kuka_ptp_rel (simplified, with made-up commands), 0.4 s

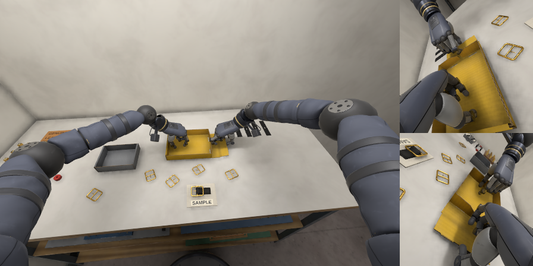R joints 90 19 -133 54 -10 52 80, 601 -102 6, 0 8 -100, -9 99 8, 27, tips 17 17 107, 16 74 108, 6 44 74, -9 40 66, -21 39 60. L joints 69 33 -83 74 99 -52 -44, 590 94 17, 1 0 -100, -26 97 0, 18, tips 15 -24 125, 15 -70 125, 6 -44 74, -10 -40 66, -21 -39 60. Torso joints 726. Base. Head 0 46. Camera 124 -1 579, 70 0 -72, 0 -100 0

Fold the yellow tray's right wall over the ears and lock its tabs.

R: PTP_REL {A1 0.37, A2 -0.18, A3 3.43, A4 1.10, A5 -4.42, A6 -0.07, A7 4.03}
R: GRIP(12.5)
R: SET_thumb({thumb_x 0.2, thumb_y 1.3, thumb_z -0.5})
L: PTP_REL {A1 -0.13, A2 -0.10, A3 0.15, A4 -0.52, A5 0.29, A6 -0.13, A7 -0.56}
L: GRIP(24.9)
SET_base({forward 0.0, left 0.0, turn_left -0.04})
